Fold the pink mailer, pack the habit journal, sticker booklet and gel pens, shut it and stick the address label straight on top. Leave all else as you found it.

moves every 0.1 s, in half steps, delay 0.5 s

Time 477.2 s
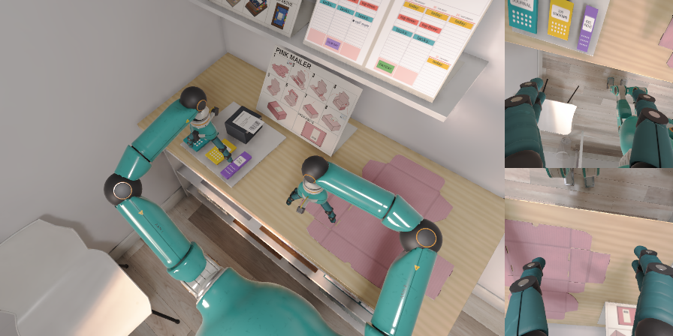C557 R524752377500600500413499550126t500425646i512574647m488574647e584706332 L445726420500600501586500449126t500575645i512426647m488426647e400687363

hold
R500496500 L500496500
R500484500e498510507 L499484498e496492501
R500468500502500499500e497508510 L499468498502500499500e493478503
R500456500e494492507 L499456498e496462500
R499446498e491480504 L499446498e503454497
R499444498e490476502 L499444498e506450493
R499452498502500499500e489472498 L497450499e503450492
R500454500e490466495 L497452499502500499500e503448490
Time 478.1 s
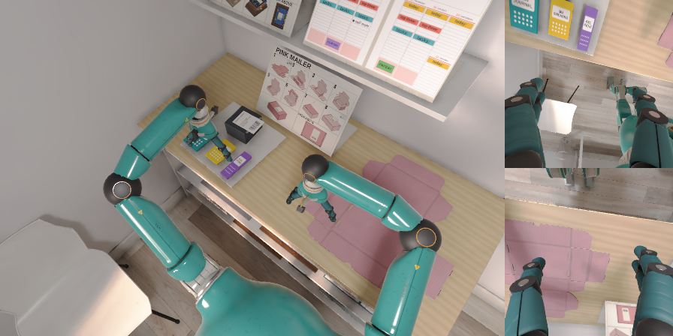C557 R524750377500600501413499550126t500425646i512574647m488574647e584707333 L445723420500600501586500449126t500575645i512426647m488426647e400686363

R498458501e492466495 L500458500e501450491
R500456500e489464494 L499458498e505446490
R500458500e490464491 L499458498e504446488
R499460498e487466490 L499458498e506444487
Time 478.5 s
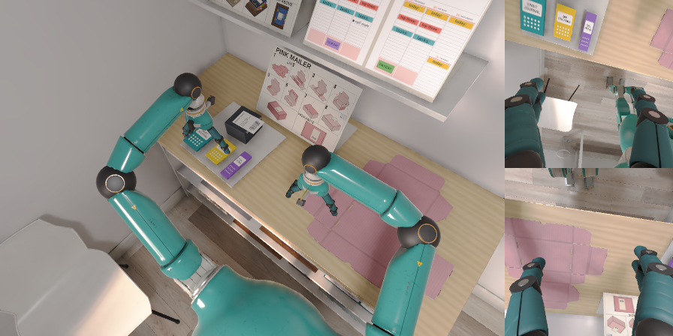C557 R524738376500600501413499550126t500425646i512574647m488574647e582703334 L445712419501600502586500449126t500575645i512426647m488426647e401677363

R499460498e487466488 L500460500e509440486
R500460500e483466485 L499462503e514438486
R501470502e483472483 L501470504e516440487
R501486504498500501500e483484485 L502486506498500501500e518450491
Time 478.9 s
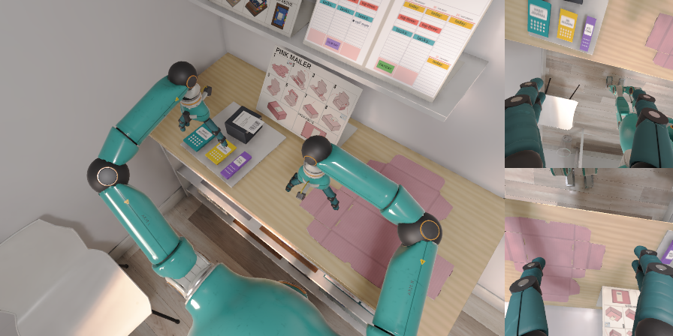C557 R524728376500600502414499550126t500425646i512574647m488574647e580696332 L445702419501600502586500449126t500575645i512426647m488426647e401665360

R501504504496500501500e489506494 L504502505e515474501
R503510503e496514501 L501508504498500501500
hold
hold
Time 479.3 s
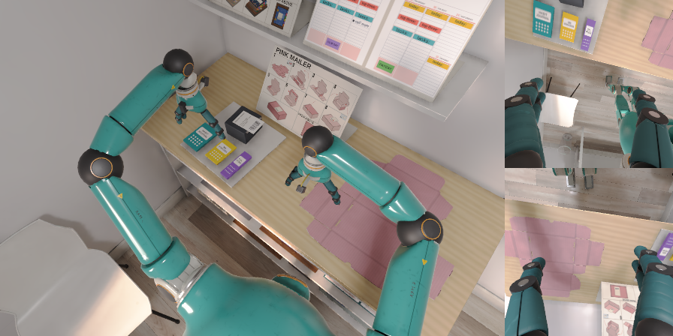C557 R523719376500600502413499550126t500425646i512574647m488574647e577688330 L445693419501600502586500449126t500575645i512426647m488426647e403652358

L499494498
R499496498 B499500499
B495499490
B488497474
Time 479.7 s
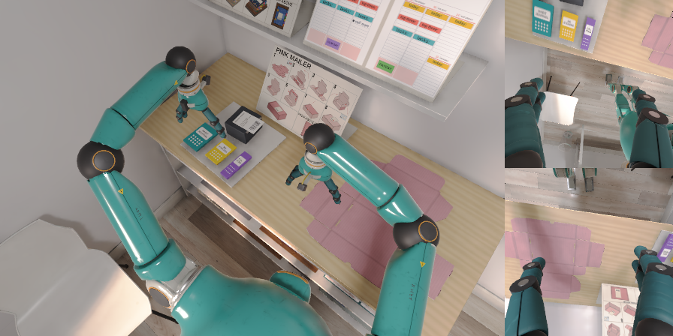C557 R524720377499600500414500550126t500425646i512574647m488574647e575688328 L446694420500600500586500449126t500575645i512426647m488426647e407646357

B479494457
B474493449
B475494451
B482496463
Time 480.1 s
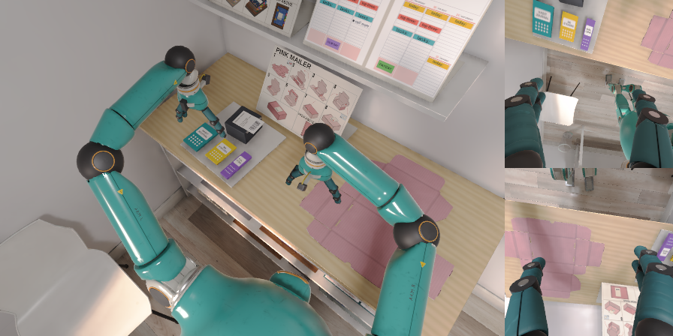C557 R524719376500600500414500551126t500425646i512574647m488574647e575688328 L446693420500600501586500449126t500575645i512426647m488426647e406646357

B491498481
hold
hold
hold
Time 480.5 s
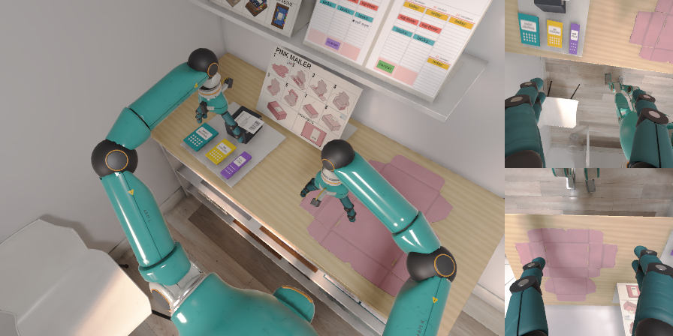C557 R534719361500600501421499561126t500425646i512574647m488574647e578688310 L462693414500600501579500438126t500575645i512426647m488426647e414646357

hold
hold
hold
hold
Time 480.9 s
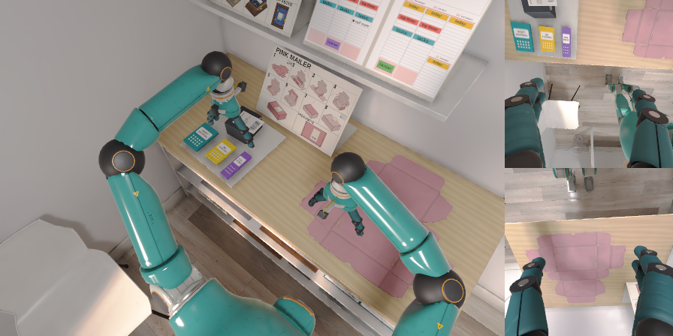C557 R537719356500600501424499565126t500425646i512574647m488574647e579688298 L468693412500600501575500434126t500575645i512426647m488426647e418646357

R535522500504500500500t500507500i500494500m500494500e532494476 Lt500493500i500507500m500507500
R572542498509500499500t500512500i500488500m500488500e561490453 Lt500488500i500512500m500512500
R591550498510500501500t500511500i500489500m500489500e568506447 Lt500489500i500511500m500511500
R589550500510498501500t500509499i500491499m500491499e559524450 Lt500491500i500511500m500511500
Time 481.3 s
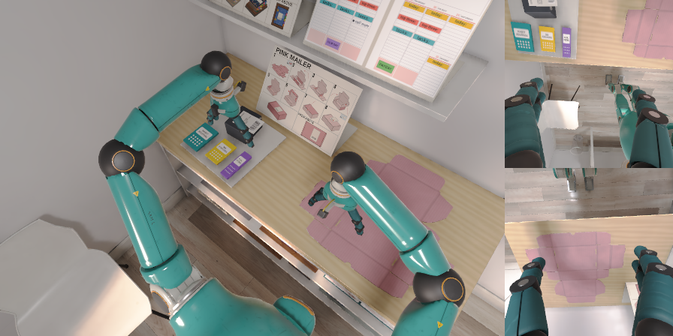C557 R537719356500600501424499565126t500425646i512574647m488574647e579688299 L468693412500600501575500434126t500575645i512426647m488426647e418646357

R587550501512498500500t500504502i500496501m500496501 Lt500493500i500511500m500511500
R586550499512500500500t500496500i500499500m500499500 Lt500494500i500511500m500511500
R586552499510500501500t500499500i500499500m500499500 Lt500494500i500511500m500511500
R586550499510498501500t500502498 Lt500494500i500511500m500511500
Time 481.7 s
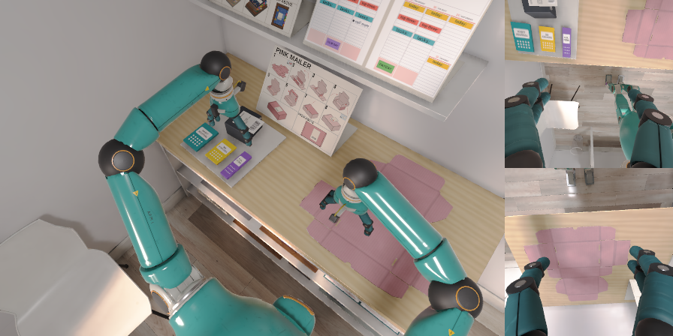C557 R547725356500600505424497565113t500434646i512565647m488565647e585687294 L468693412501600501575500434114t500566646i512435647m488435647e418646357

R584550500512498500500t500504500 Lt500493500i500511500m500511500
R584550500512500500500t500516501i500489501m500489501 Lt500492500i500504500m500504500
R584548500512500500500t500501500i500500499m500500499 Lt500491500i500505500m500505500
R586550499512500500500t500507500i500495500m500495500 L500500500t500491500
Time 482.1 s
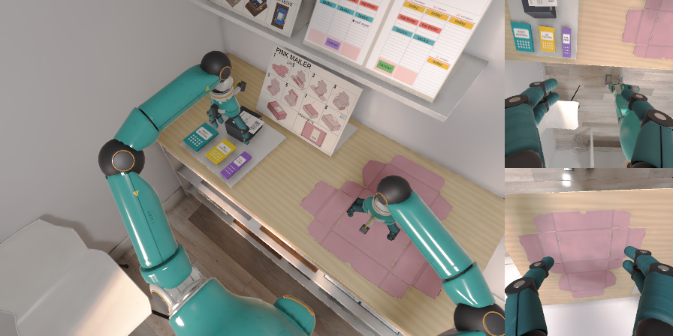C557 R566736356499599513424491564105t500437647i512559647m488559647e597693283 L468693412501600501575500434092t500557646i512448647m488448647e418646357

R587550501511500498500t500494499i500505499m500505499 Lt500500499
R587550501511500498500 Lt500490499i500512499m500512499
R586550499512498500500 Lt500499500i500501500m500501500
R586550499512498500500 Lt500487499i500508499m500508499
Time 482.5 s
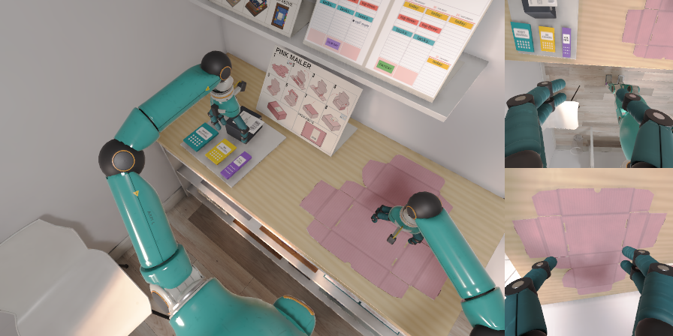C557 R585747356499598521423486562090t500446647i512554647m488554647e604701273 L468693412501600501575500434074t500549646i512458647m488458647e418646357

R584550500512500500500 Lt500501500i500495500m500495500
R578546501510500501500 Lt500501500
R549530500
R516510500503500498500
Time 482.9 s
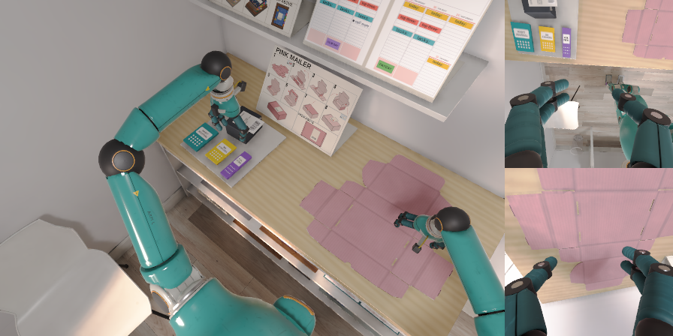C557 R604758356499596528423481561097t500442646i512557647m488557647e608708266 L468693412501600501575500434058t500541645i512465647m488465647e418646357

hold
hold
R500500500
hold
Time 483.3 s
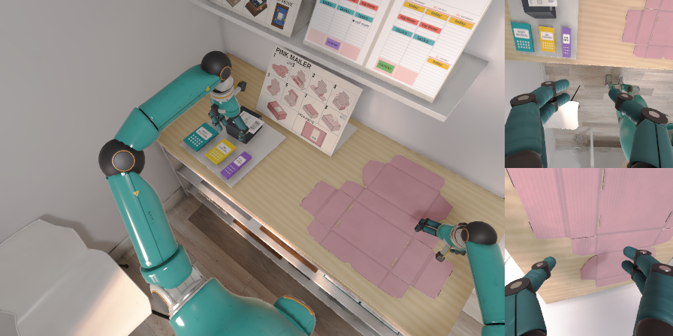C557 R621768356498594535423476559099t500441646i512558646m488558646e609714261 L468693412500600501575500434059t500539645i512463647m488463647e418646357

hold
L500500500499498498500
L503502501500494496500
L504504502499488491500
L504506502497484488500
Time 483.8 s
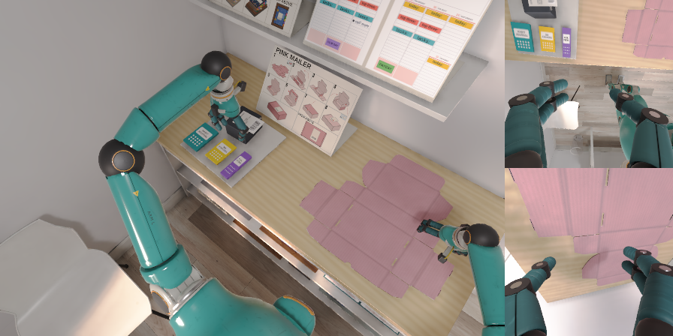C557 R622768356499593536422477558099t500441646i512558646m488558646e609715261 L468693412500600501575500434061t500540646i512461647m488461647e418646357

L507506503498480485500
L509506504496474482500e482506497
L512506504494470478500e481506495
L515508505492466475500e476510499
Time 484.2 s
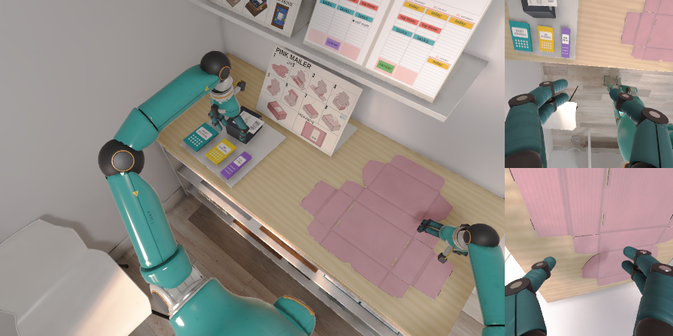C557 R622768356499593536422477558099t500441646i512558646m488558646e609715261 L469693413503600501577498437061t500540646i512461647m488461647e418646357

L516508507489460471500e472514501
L520506509486456469500e469518500
L522508510481452465500e469522503
L525502510477448462500e466522502
